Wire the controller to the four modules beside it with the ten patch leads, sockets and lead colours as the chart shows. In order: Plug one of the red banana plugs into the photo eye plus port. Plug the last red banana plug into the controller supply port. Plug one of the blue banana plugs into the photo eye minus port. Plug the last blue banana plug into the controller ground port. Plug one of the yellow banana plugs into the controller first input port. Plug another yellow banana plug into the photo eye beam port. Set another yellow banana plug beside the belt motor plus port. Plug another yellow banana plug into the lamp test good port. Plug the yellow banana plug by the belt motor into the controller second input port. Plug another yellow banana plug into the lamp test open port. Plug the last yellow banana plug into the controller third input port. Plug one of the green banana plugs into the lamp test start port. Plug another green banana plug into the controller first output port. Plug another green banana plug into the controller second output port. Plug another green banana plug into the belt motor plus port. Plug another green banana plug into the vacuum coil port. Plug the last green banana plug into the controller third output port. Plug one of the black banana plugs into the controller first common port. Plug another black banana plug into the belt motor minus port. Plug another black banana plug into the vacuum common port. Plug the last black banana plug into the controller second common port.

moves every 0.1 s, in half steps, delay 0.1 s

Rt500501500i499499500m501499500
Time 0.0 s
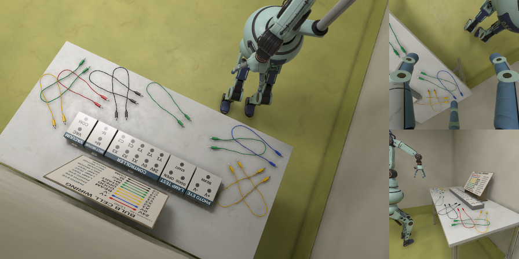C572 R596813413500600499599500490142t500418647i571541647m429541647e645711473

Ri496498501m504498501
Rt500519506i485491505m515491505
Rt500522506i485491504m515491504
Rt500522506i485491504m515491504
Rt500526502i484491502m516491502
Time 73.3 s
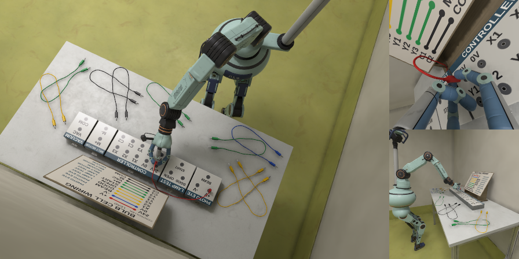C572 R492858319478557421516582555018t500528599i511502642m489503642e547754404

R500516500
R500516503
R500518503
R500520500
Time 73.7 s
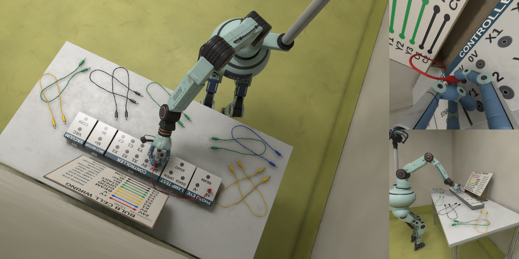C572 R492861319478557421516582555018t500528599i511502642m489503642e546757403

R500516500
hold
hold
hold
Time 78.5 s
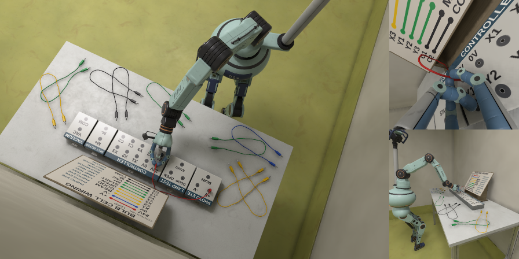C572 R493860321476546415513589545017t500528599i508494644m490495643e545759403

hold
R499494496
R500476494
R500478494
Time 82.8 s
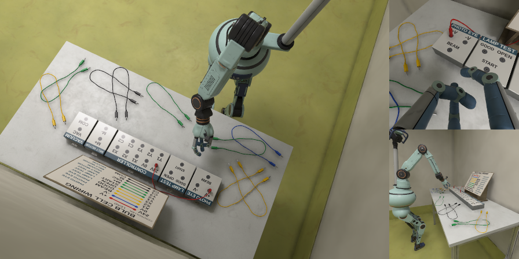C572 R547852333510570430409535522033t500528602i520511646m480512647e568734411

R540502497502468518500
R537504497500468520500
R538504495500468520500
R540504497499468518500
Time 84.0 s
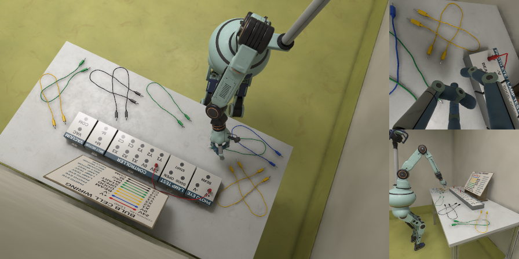C572 R569854331524576440407499463033t500528602i520511646m480512647e576733408

R516502498499486507500
R532504495497472514500
R540504494497468517500
R538504495496468518500
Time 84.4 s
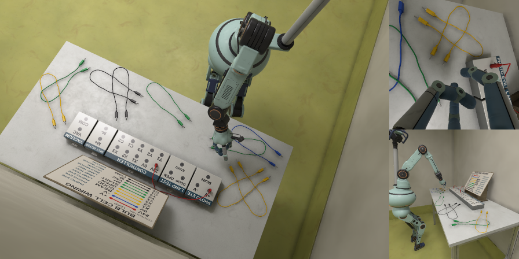C572 R573855330526577442413492451033t500528602i520511646m480512647e577733408

R537502497495466517500
R538504498495466517500
R538504495495466517500
R538504495496466516500
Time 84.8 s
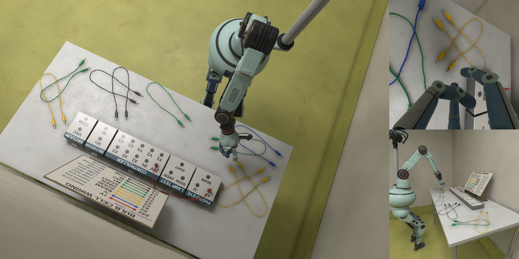C572 R582856330530579446430479431033t500528602i520511646m480512647e580733406

R538504495496466516500
R538504495493466516500
R538504495493466516500
R540504497493466516500
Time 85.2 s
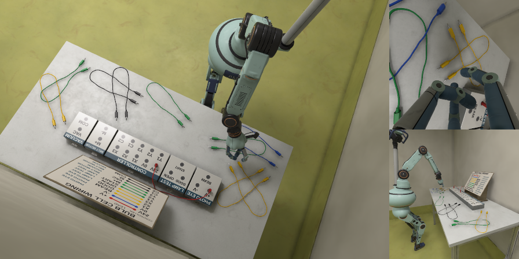C572 R590857329533580451454468417033t500528602i520511646m480512647e583733405

R540504497493466516500
R538504495492468514500
R540504497492466514500
R540504497492466514500
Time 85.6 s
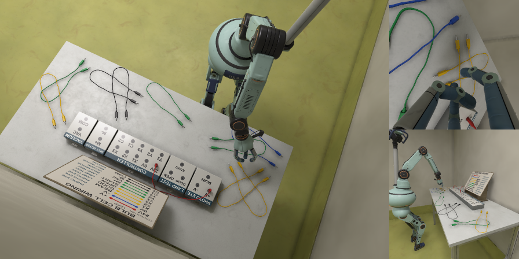C572 R599858328535582455480459411033t500528602i520511646m480512647e587734403

R541504495492466514500
R541504495492466514500
R541506495493466513500
R541506495492466511500
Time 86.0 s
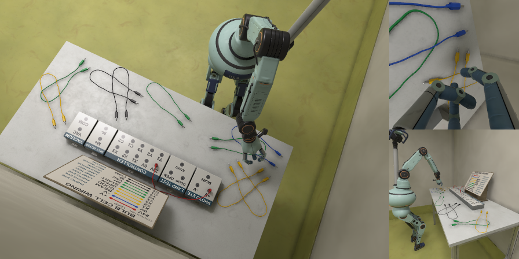C572 R608859327537583459509453412033t500528602i520511646m480512647e591735402

R541506495490466513500
R542506497490466513500
R542506497490466513500
R542504494489466511500
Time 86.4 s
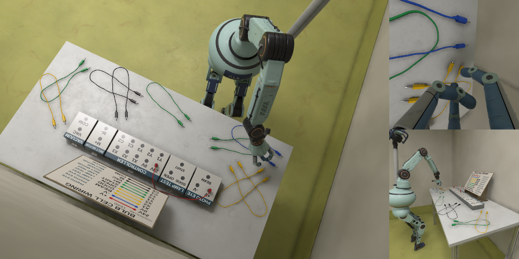C572 R618860327539584463535449421033t500528602i520511646m480512647e595736400

R545506494489466511500
R544508495489466511500
R544512495490466513500
R540518497492468511500
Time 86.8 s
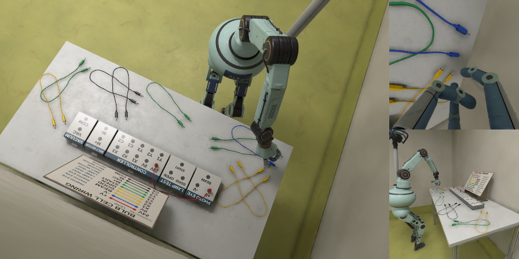C572 R628862325540585466559448438033t500528602i520511646m480512647e599738398

R524530498496480507500
R507538498501492501500
R500526500503498500500
R500510500
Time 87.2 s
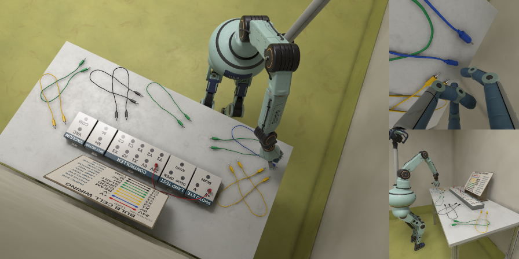C572 R632869325540587470569450448033t500528602i520511646m480512647e602743394

hold
hold
R504522507500494500500
R510542515500490500500
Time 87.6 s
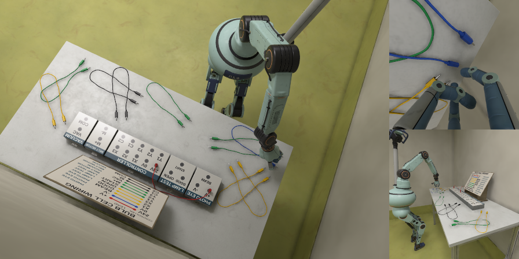C572 R632869325540587470569450448033t500528602i520511646m480512647e602744393

R509544511
R501534504500498500500
R499520501
hold
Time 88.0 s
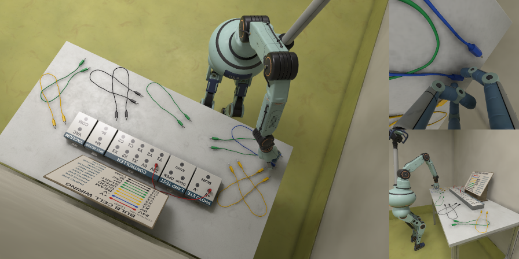C572 R634878327542587472571450451033t500528602i520511646m480512647e603749389

R500500500
hold
Ri494496501m507495500
Ri487492494m500499500
Ri487492493m509494497
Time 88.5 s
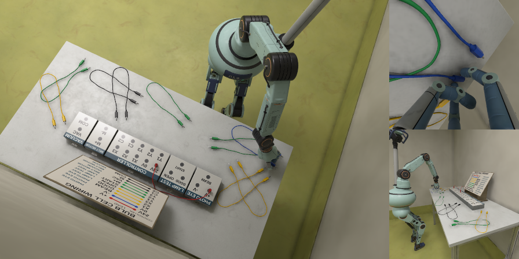C572 R634878327542587472571450451032t500528602i519511647m481512647e603750389

Ri487493492m513492493
Ri488493491m512492494
Ri487495491
Ri487498492m509496496
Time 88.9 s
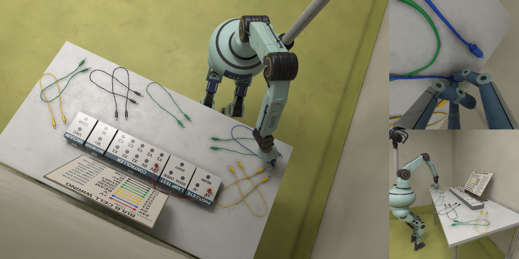C572 R634878327542587472571450451019t500528602i509501641m486507645e603749389

Rt500500499i488501494m509496496
Rt500500498i489502495m509495496
hold
Ri490503495
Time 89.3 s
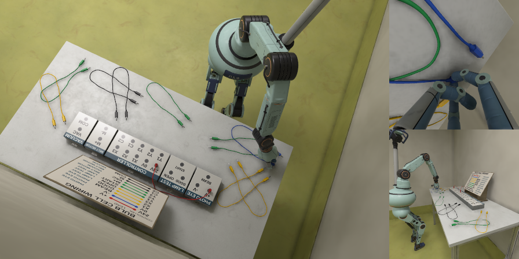C572 R634878327542587472571450451019t500528601i507499639m486508645e603749389

hold
hold
R500486500
R500470500
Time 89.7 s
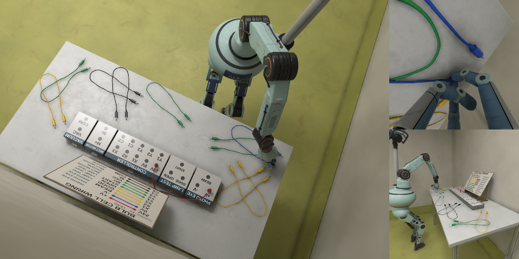C572 R634878327542587472571450451019t500528600i507499639m485507646e603749389

R500458500
R501452499
R501450499
R500454500
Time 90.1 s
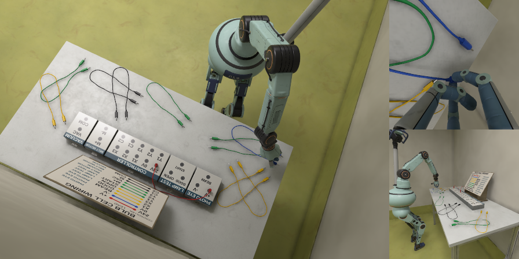C572 R634868327542587472571450451019t500528600i507500639m484506646e602744393

R500472500
hold
hold
hold
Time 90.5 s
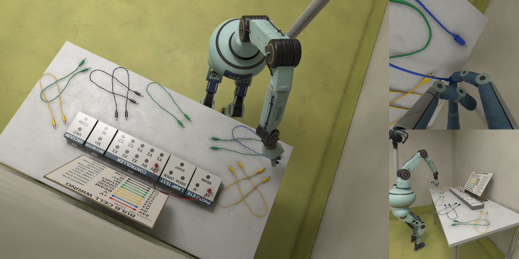C572 R634863327542587472571450451019t500528600i507500639m484506646e602740397

R485474513503510494500
R469448529507520487500
R462428539508526483500
R462422539510530481500
